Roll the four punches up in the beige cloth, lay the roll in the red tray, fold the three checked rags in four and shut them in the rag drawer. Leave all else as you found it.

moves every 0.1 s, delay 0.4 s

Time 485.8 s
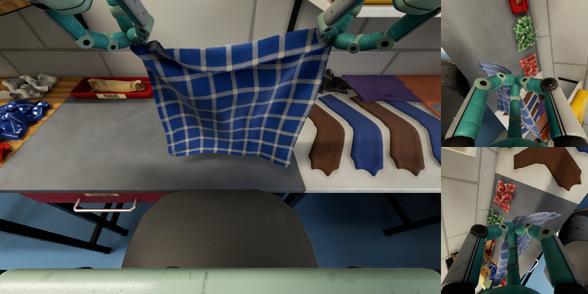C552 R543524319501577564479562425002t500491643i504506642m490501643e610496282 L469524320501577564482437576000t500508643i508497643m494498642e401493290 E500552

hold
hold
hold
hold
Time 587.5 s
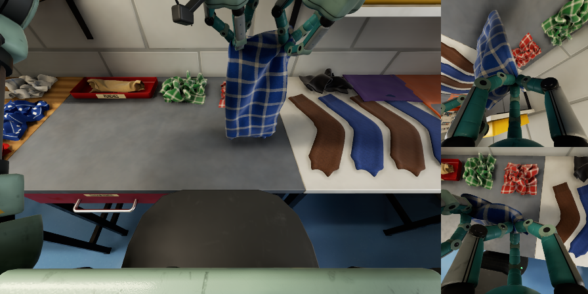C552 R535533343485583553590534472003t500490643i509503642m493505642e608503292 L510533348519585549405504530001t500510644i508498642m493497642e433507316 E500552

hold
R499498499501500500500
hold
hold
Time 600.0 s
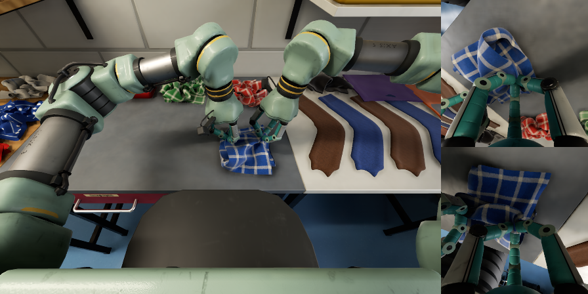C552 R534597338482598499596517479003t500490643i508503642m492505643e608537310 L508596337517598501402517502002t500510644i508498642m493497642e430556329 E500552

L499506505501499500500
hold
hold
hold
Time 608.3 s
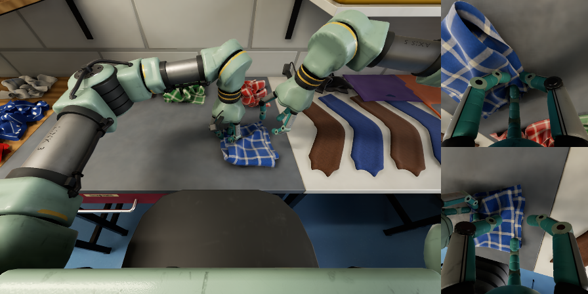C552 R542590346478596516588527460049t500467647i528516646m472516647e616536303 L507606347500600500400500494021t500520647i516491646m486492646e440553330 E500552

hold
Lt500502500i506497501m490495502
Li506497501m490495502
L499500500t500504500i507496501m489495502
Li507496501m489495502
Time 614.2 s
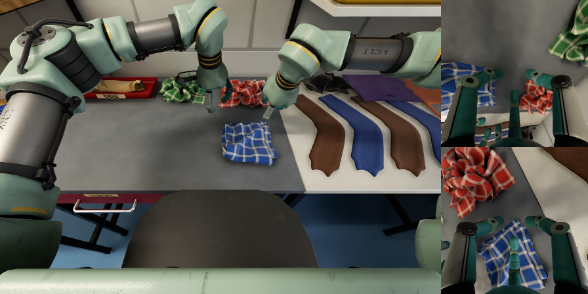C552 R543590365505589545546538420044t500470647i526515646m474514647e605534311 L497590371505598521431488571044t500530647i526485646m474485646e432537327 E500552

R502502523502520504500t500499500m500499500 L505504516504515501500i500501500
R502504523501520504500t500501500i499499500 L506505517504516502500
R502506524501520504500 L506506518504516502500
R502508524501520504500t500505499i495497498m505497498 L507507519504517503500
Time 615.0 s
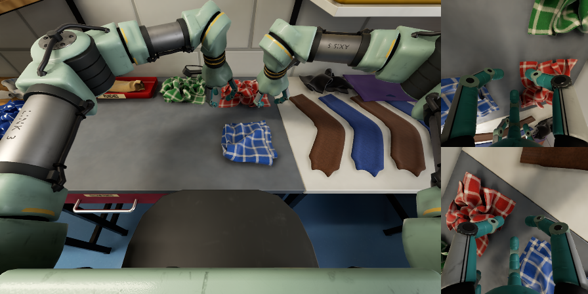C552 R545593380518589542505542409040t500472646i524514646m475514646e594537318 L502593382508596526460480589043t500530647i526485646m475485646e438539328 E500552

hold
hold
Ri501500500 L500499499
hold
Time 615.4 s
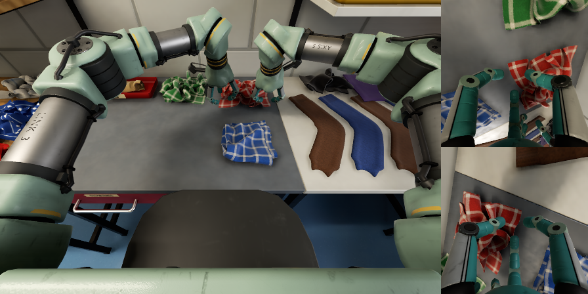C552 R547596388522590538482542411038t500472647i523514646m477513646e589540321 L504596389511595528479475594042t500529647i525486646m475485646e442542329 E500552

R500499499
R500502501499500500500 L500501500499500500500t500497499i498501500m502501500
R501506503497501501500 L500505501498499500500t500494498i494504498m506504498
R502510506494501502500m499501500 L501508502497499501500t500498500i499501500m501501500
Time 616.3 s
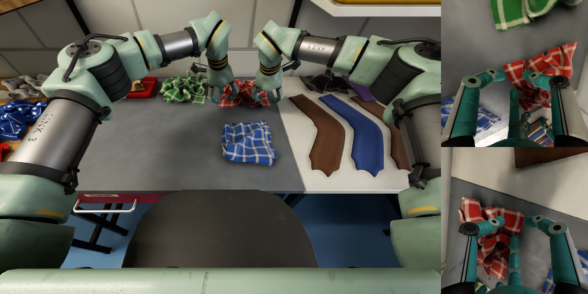C552 R548599391521591534479539410040t500472647i524514647m476514647e587543322 L505599390510596527481476595034t500525646i522488645m478487645e445544329 E500552

R502506505491501505500 L500507501494500502500
R502505504490500506500 L500507501494500502500
R501504504490500506500 L500506501493500503500
R501503503490500507500 L500505501493500503500
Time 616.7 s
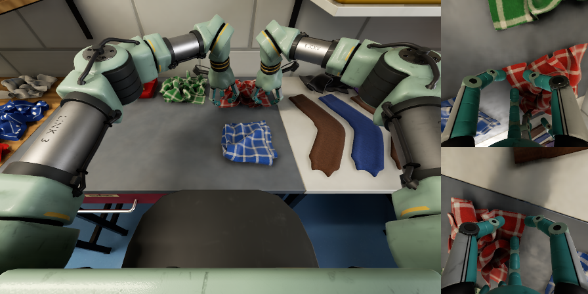C552 R548603393517595526477529407040t500472647i524514647m475515647e583545324 L505602391508597521481481596036t500526646i523487646m478487646e451545329 E500552

R501502502492500506500 L500503500494500502500
R500500500495500504500 L500501498496500501500
R500499499
hold
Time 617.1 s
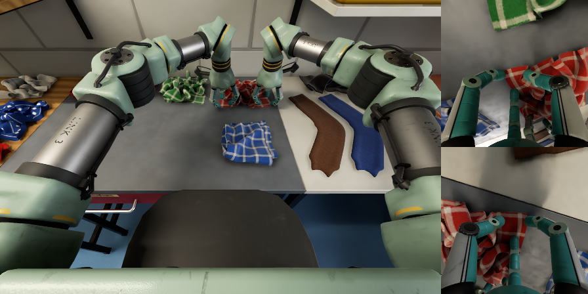C552 R549605394511598514475517405040t500472647i524514647m475515647e578546325 L505605392505599513481488597037t500526647i523487647m477487646e459546328 E500552

hold
R499499498500500500500
Li500499500
hold
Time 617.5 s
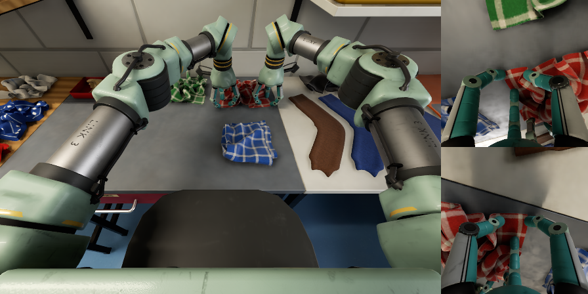C552 R549606395507599508475510404040t500472647i524514647m475515646e576547326 L506606392504600509482492598036t500526647i523487647m477487646e464547328 E500552

hold
L499499496
hold
Rm499500501 L498499497
Li501499501
hold
Rm499500500
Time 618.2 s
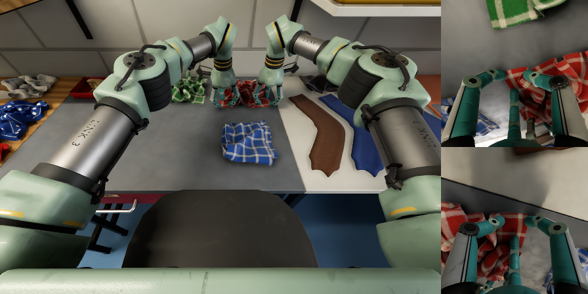C552 R549606395506599508475510404040t500472647i524514647m476514646e576547326 L506606392504600509482492598036t500526647i522487646m477487646e464547328 E500552

L499500497
R500501498 L499501497
R500502499 L499502498i502499501
R500502499 L499503498
R500503499 L499504498
Li503498501
R500503499
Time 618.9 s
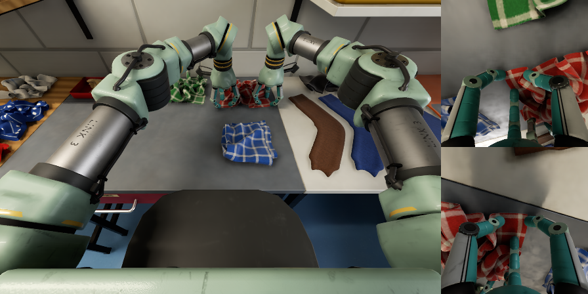C552 R549606395506599508475510404040t500472647i524514647m476514646e576547326 L505606392504600509482492598036t500526647i522487646m477487646e464547328 E500552

R500503499m499501501
R500504499 L500504499i504497502
Rm498501502
Rt500501499i499500500m500500501 Li503498502
Rt500505499i495498499m503499500 Lt500494498i495503499m507504498
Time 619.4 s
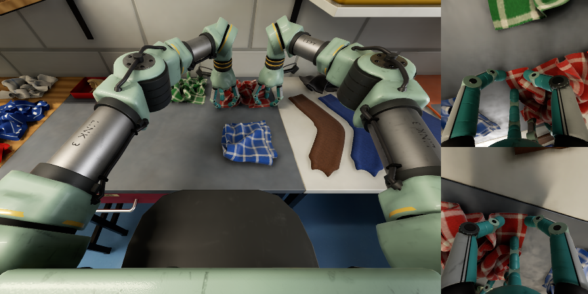C552 R549606395506599508475510404040t500472647i524514647m476514646e576547326 L506606392503600509482492598035t500526647i521488646m477487646e464547328 E500552

Rt500508497i491495497m507496498 Lt500488495i487507495m514508494
Rt500510496i488493495m511494496 Lt500484494i483510492m518511491
Rt500499501i501500501m500500502 L500502499t500486494i484509492m516510491
Rt500498501i501501501m498502502 L499501498t500492497i491506495m509506495
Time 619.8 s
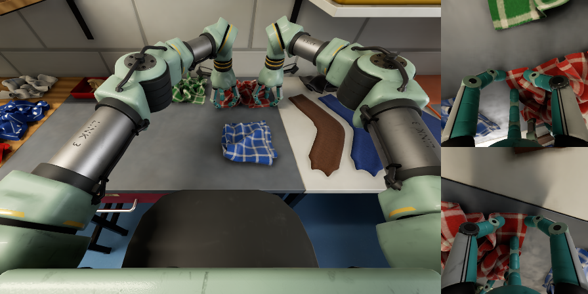C552 R549606395506599508475510404037t500473646i523513646m477513646e576548327 L506606392503600509482492598034t500525646i521488645m478487646e465548328 E500552

R500501498t500501500i499499500m500500501 L499501497t500498501i499501501m501501501
R500503498t500505499i497498499 L499502497t500501502i503499503m497499503
Rt500503500i499500500m499501501 L499503498t500502503i504498504m495498504
Rt500500501i501501501m497502502 Li504497504m495497504
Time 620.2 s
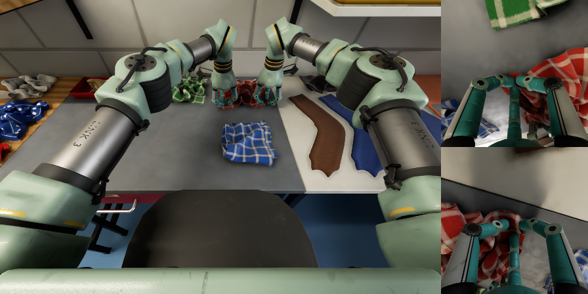C552 R549607395506599508475510404024t500478646i517509644m484509644e576548326 L506607392504600509482492598001t500511641i506496639m494496639e464548328 E500552

R500503499i502502502 Lt500503503i504497503
Rt500499501m497503503 Lm497498503
R500504499t500499501i502502502 L499505497t500504503i504498503
Rt500498501i503502502m496503503 Lt500506503i505497503m496498502
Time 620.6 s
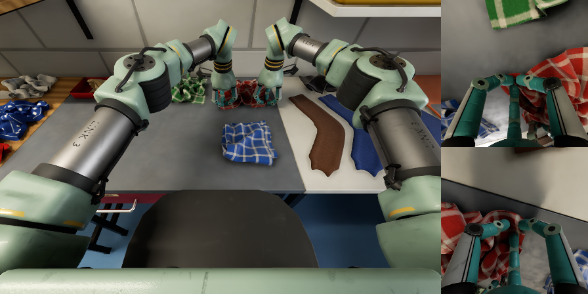C552 R549607395506599508475510404019t500481645i515508644m485508643e576548326 L506607393504599509482491598006t500511643i509495642m490494643e464548328 E500552

Ri504503502 Lt500508503i507496503m494496502
Rt500497500m496503503 L499505498t500509503i509495503m492495503
R500504499i505503503 Lt500510503i509494504m492495503
Rt500498501i506504503m495504504 Lt500510503i510494504m491495503
Rt500501501i503503503m497503504 Lt500507503i509494505m492496504
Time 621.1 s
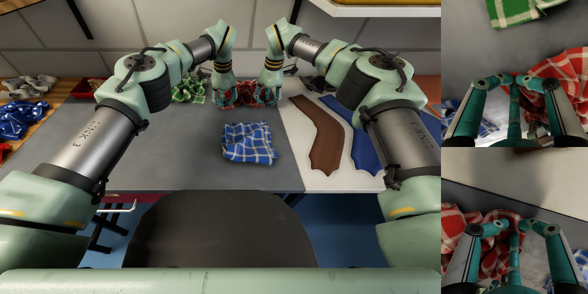C552 R549607395506599509475510404020t500480646i515508644m485508643e576548327 L506607393504599510482491598007t500512644i509495643m489494644e464548329 E500552

Rt500507498i495498499m503499500 Li507496504m494497503
R501504499t500515494i485492493m513493494 L499504497t500497500i500500501m502502500
R501504499t500500501i503502502m496502502 Lt500491497i493504497m509505496
Rt500496502i506504503m494504504 Lt500486493i487508492m515509491
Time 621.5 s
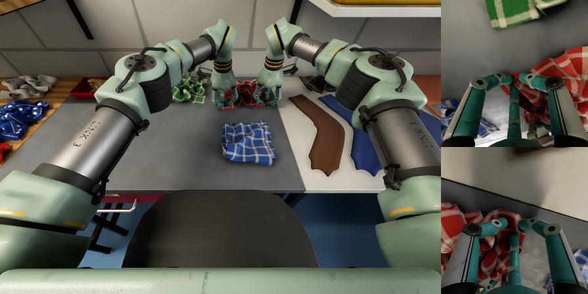C552 R549607395506599509475510404022t500478647i516509645m485508644e576548327 L506607393504599510482491598015t500519645i511493643m487492644e464548328 E500552

Rt500499501i500501501m499500502 Lt500484492i483510489m519511488
R500503498t500508497i491496496m507496497 L499503497t500486492i483510488m517510488
R500504498t500515492i482490489m516491490 L499503498t500485492i483510487m517511487
Rt500517491i480489487m519490488 L499504498
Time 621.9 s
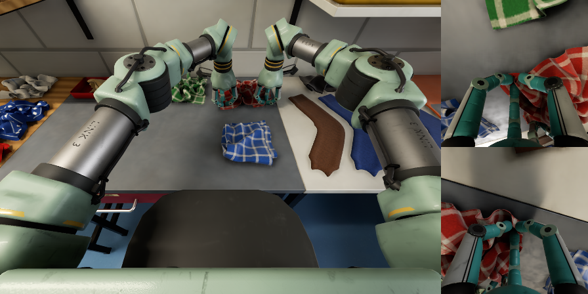C552 R549607395506599508475510404012t500484645i512506644m489506643e576548327 L506607393504599509482491598003t500512643i506496642m493495642e464548328 E500552

Rt500511494i484492490m515493491 Lt500487493i484509488m516510488
R500502499t500508497i486493493m510497495 Lt500488494i484509489m516510489
R500503499t500506498i488495495m508499497 Li485508489m515510490
Rt500504498i490496496m506500498 Lt500489494i486508490m514509490
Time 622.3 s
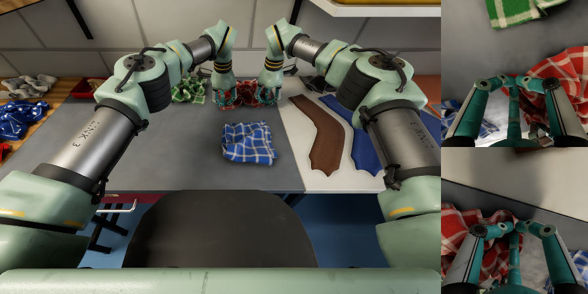C552 R549608395506599508475510404001t500491642i509504642m494500640e576548326 L506607393504599509482492598000t500510642i505497641m495496641e464548328 E500552

R500504499t500502499i492497497m504501499 L499505498t500489495i487507491m513509491
Rt500503499 Lt500487494i484509489m516510489
Rt500507496i487494493m510498495 Lt500483490i480511484m520513484
R500505499t500511494i483491490m514495492 Lt500482489i478513482m522514482
Rt500519488i474486480m523490482 Lt500481488i477513480m523515480
Rt500519488i473485479m523490482
R499504499t500519487m523490481
Rt500519487 L499504497
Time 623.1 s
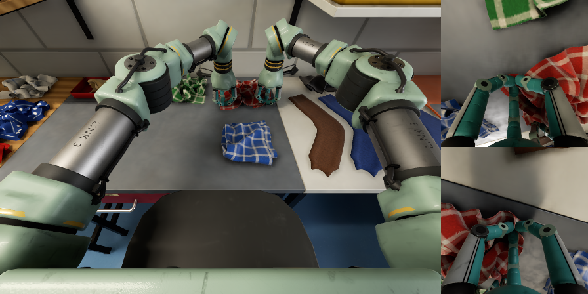C552 R549608396506599509475510404000t500492643i509504643m494500641e576548327 L506607393504599510482491598000t500509643i505497642m495496642e464548329 E500552

hold
Ri473485479 L499505498
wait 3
L499504497
hold
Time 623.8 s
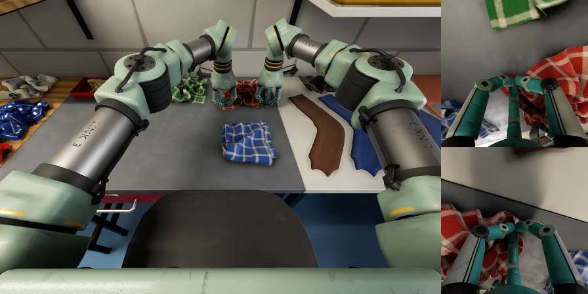C552 R549608395507599509475510404000t500492643i509504642m494500641e576548327 L506607393504599510482491598000t500509643i505497642m495496642e464548328 E500552

hold
hold
hold
hold
hold
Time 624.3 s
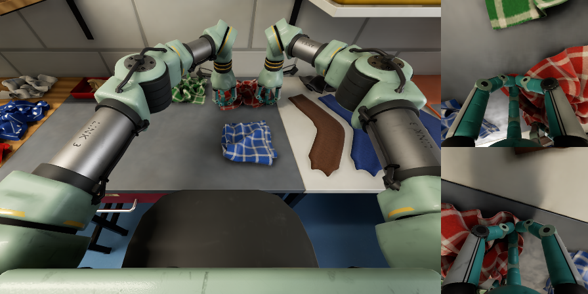C552 R549608396507599509475510404000t500492643i509504642m494500641e576548327 L506607393504599510482491598000t500509643i505498642m495496642e464548329 E500552

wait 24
R496498496504500497500 L497498496502500500500
R492492492508500494500 L495492494505500499500
R488488490512499491500 L493487493507500499500
R487485488514499490500 L492483492509500498500m523515480
R487484487515500490500 L492482491509500498500t500480487
R488486488515500491500 L493483491509500498500
R488487489515500491500 L493484492509500498500
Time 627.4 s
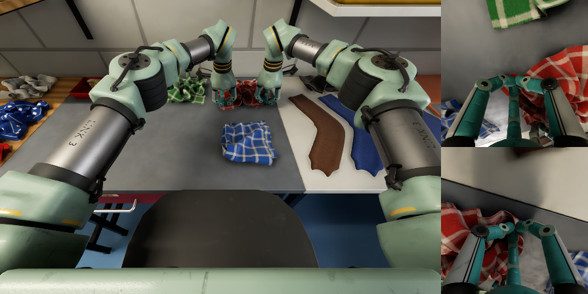C552 R548607394510599513475515404000t500492643i509504642m494500641e579547325 L505607392504599512482489598000t500509643i505498642m495496641e456546329 E500552

R488489490514500491500 L493486493509500498500
R491491493510500493500 L495490495
R494494495
hold
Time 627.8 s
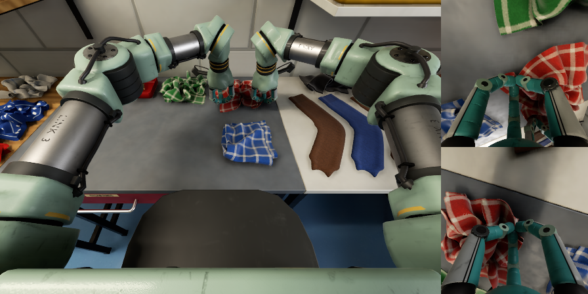C552 R544602391521593529478534408000t500492643i509504643m494500641e582543324 L503601390506597523481479596000t500509643i505498642m495496641e445543329 E500552

hold
hold
hold
L499498498
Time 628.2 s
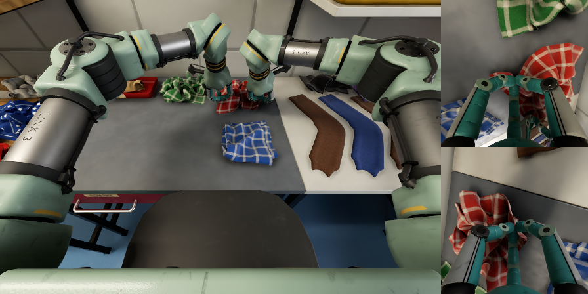C552 R542600389528588539481545413000t500492643i509504643m494500641e582541324 L502598389508595529481473594000t500509643i505498642m495496641e441542329 E500552

hold
R500498500
hold
hold
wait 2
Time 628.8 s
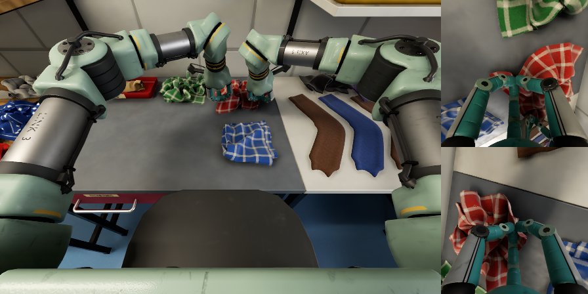C552 R542600389528588539481545413000t500492643i509504643m494500641e581541324 L502598389508595529481473594000t500509643i505498642m495496641e441542329 E500552

R495486495504499502500 L496487497504500501500
R490472491507498503500 L493474494508500501500
R486461488510498504500 L490463492511499502500
R484457486510498504500 L489460490511499502500
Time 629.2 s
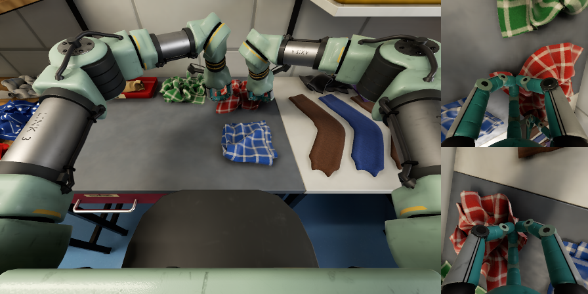C552 R542600390528588539481545413000t500492643i509504643m494500641e581540324 L501598389508595529481473594000t500509643i505498642m495496641e441542329 E500552

R485457487510498505500 L488459492511499502500
R486458488509498505500 L487460492510500501500
R487458489508498504500 L487460492510500501500
R487457489507497504500 L487459492509500501500
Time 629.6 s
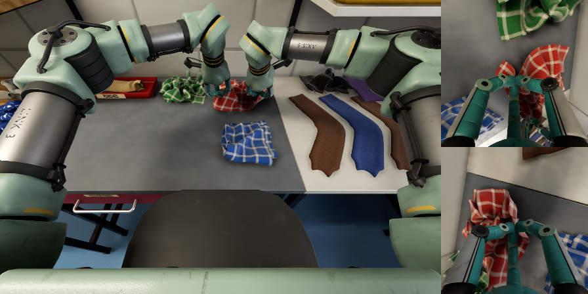C552 R538590387524585548481552417000t500492643i509504643m494500641e584535322 L499589387506592538481463591000t500509643i505498642m495496641e436535327 E500552

R488456489506497504500 L488458491508500501500
R490455489506497504500 L488457491507499500500
R492454490506498503500 L488455492507500500500
R493453490505498503500 L488454492507500500500
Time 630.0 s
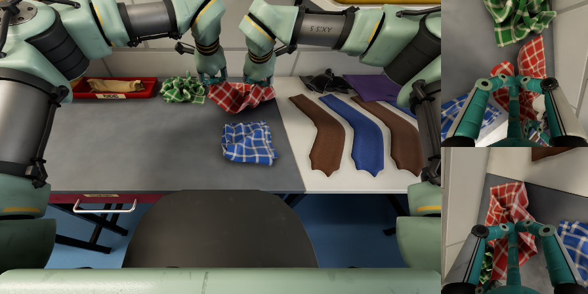C552 R533576384518581556481559422000t500492643i509504643m494500641e586529319 L495576385505587549481453586000t500509643i505498641m495496641e430527324 E500552

R493452491505497503500 L487452492507500500500
R494451491504497504500 L488451491507500499500
R494452492504497504500 L487451492506500499500
R494453492503497503500 L487454491505500499500
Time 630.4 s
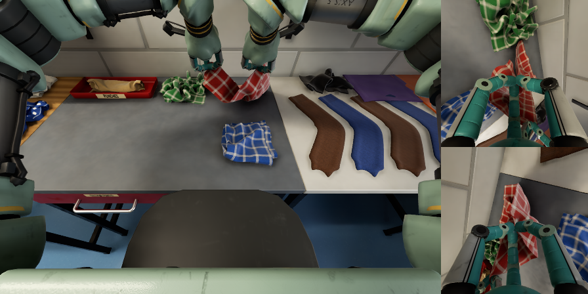C552 R530561381514577562480563425000t500492643i509504642m494500641e587521317 L491562383504583556481446582000t500509643i505498641m495496641e425519320 E500552

R493457491502497503500 L486458491505500500500
R492462490502498502500 L484461491
R490467490501499502500 L481466490503500500500
R488471490500499501500 L478471489
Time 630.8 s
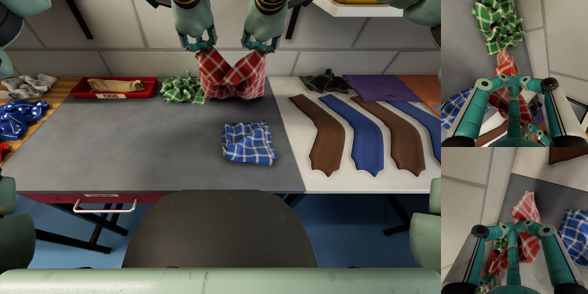C552 R528546379508575566480566427000t500492643i508504642m494499641e587514313 L487546381505579561480441578000t500509643i505498641m495496641e421511315 E500552

R484474489 L472475488501499501500
R480476489499499501500 L468476488
R476477488 L462477487
R473478487499499502500 L459478486500500501500
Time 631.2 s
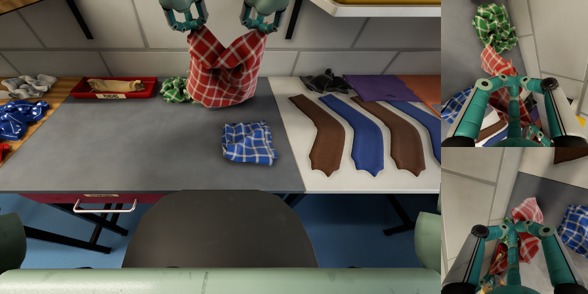C552 R525535376505574567480566428000t500492643i508504642m494499641e585508310 L481535378505577564480438576000t500509643i505498641m495496641e417506310 E500552

R471480486 L456480485500500501500
R470481485 L454481484500500502500
R470484485499500501500 L454483483
R471486484499500501500 L455486481i476512480
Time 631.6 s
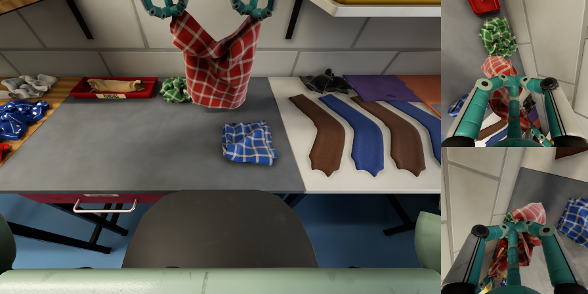C552 R518527373504575566480565427000t500492643i508504642m494499641e578503309 L470527375504576565480437575000t500509643i505498641m495496641e408503304 E500552

R473489483 L458489480500499501500
R475492481 L461492479
R478494479500499501500 L465494477
R481496477 L468497475
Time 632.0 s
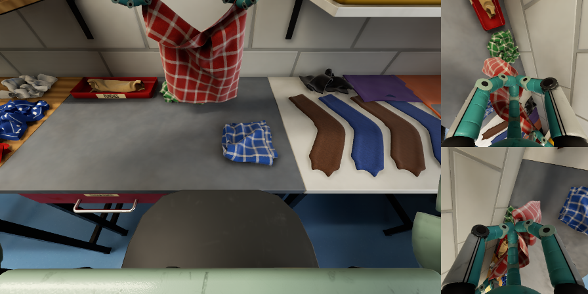C552 R508522368503576565479564426000t500492643i508504642m494499641e570498308 L454522370503576565481437575000t500509643i505498641m495497641e398503296 E500552

R483498474 L471498473499500501500
R484499472 L472499471
R485500468e489496498 L473499468
R485500465 L474499465
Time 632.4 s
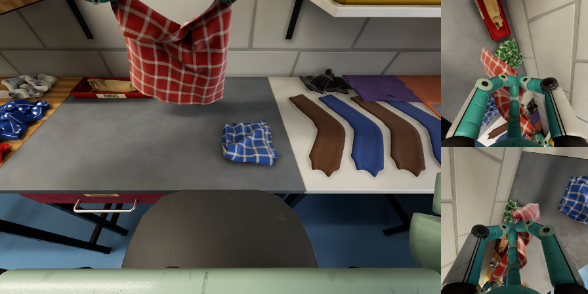C552 R500520362502576565479563426000t500492643i508504642m494499641e564495307 L442520363502576565481437575000t500509643i505498641m495497641e389505288 E500552

R485500462500500501500 L474500462
R486501461 L475501460500499501500
R486502458 L477502458
R487503456 L478502457m524514480
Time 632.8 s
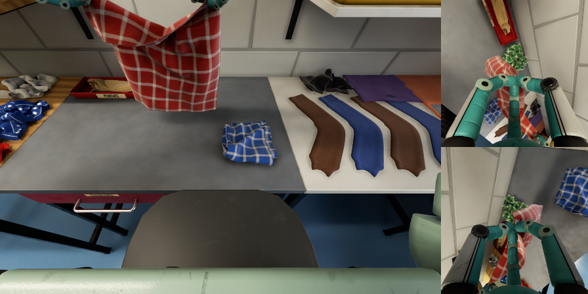C552 R494521353502576565480564426000t500492643i508504642m494499641e561493306 L432521354502577564481437575000t500509643i505498641m495497641e380507280 E500552

R489503454 L479503455
R490504455 L481504456
R494503467 L488503467
R497501481 L494501481
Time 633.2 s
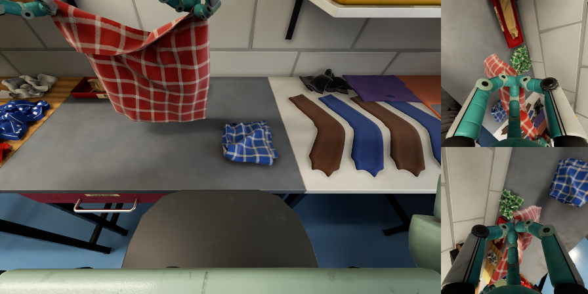C552 R489521340501576565479564426000t500492643i508504642m494499641e558490303 L424522341501576565481437575000t500509643i505498641m495497642e373511270 E500552

hold
hold
hold
hold
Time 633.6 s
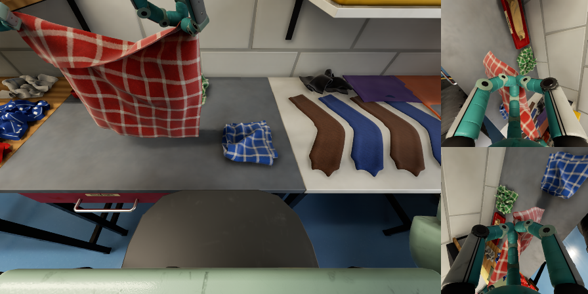C552 R486523329501576565479564426000t500492643i508504642m494499641e555488301 L419523329501576565481437575000t500509643i505499641m495497642e368516263 E500552

hold
L501498499
R502499499 L503497500
hold
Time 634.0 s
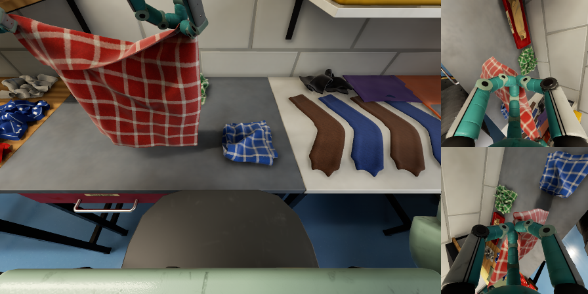C552 R486523328501576565479563425000t500492643i508504642m494499641e554488301 L419523329500577564481437575000t500509643i505499641m495497642e367516263 E500552

hold
R502499498
hold
hold
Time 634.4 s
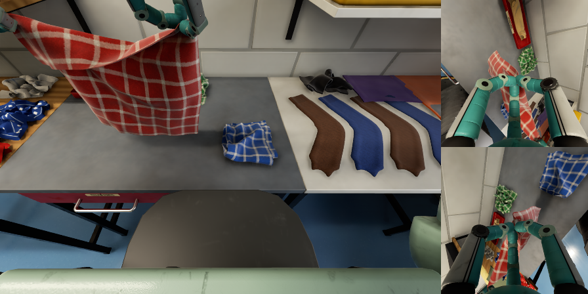C552 R486523328501576565479563425000t500492643i508504642m494499641e555488301 L419523329500577564481437575000t500509643i505499641m495497642e368515263 E500552

hold
hold
hold
hold
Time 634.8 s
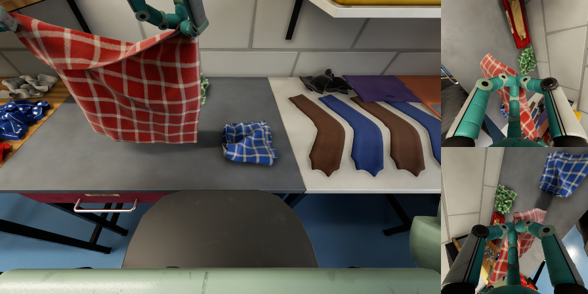C552 R487523328501576565479563425000t500492643i508504642m494499641e555488301 L419523329500577564481437575000t500509643i505499641m495497642e368515263 E500552

hold
hold
hold
hold
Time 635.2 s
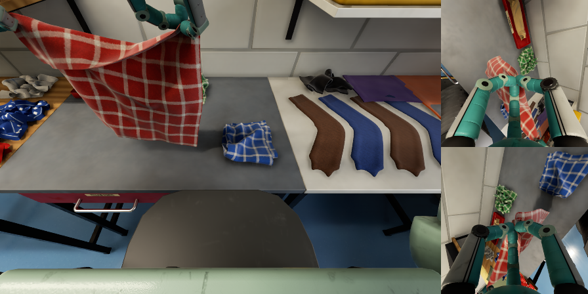C552 R487523328501576565479563425000t500492643i508504642m494499641e555488301 L419523329500577564481437575000t500509643i505499641m495497642e368515263 E500552

hold
hold
hold
hold
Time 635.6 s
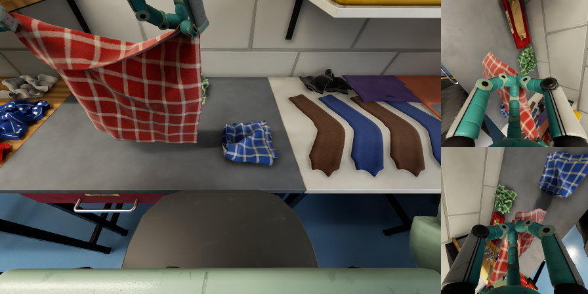C552 R487523328501576565479563425000t500492643i508504642m494499641e555488301 L419523329500577564481437575000t500509643i505499641m495497642e368515263 E500552

hold
hold
hold
hold
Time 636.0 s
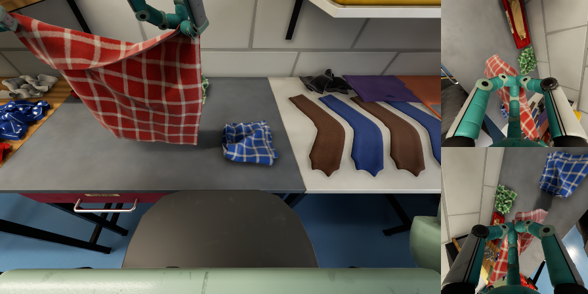C552 R487523328501576565479563425000t500492643i508504642m494499641e555488301 L419523329500577564481437575000t500509643i505499641m495497642e368515263 E500552

hold
hold
hold
hold
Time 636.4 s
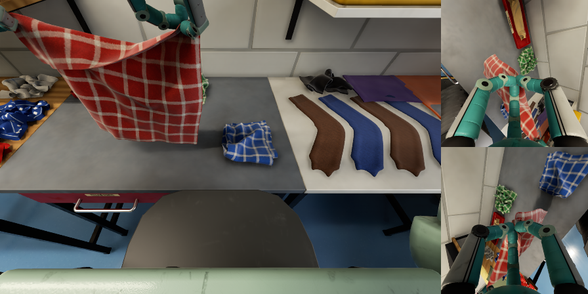C552 R487523328501576565479563425000t500492643i508504642m494499641e555488301 L419523329500577564481437575000t500509643i505499641m495497642e368515263 E500552

hold
hold
hold
hold
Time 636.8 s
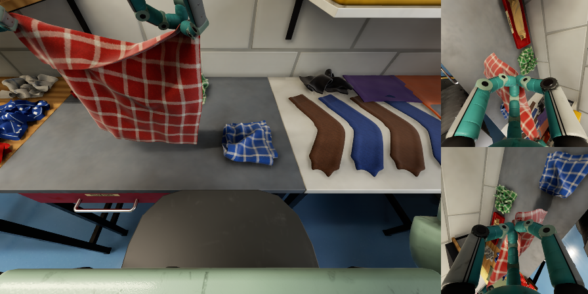C552 R487523328501576565479563425000t500492643i508504642m494499641e555488301 L419523329500577564481437575000t500509643i505499641m495497642e368515263 E500552

hold
hold
hold
hold
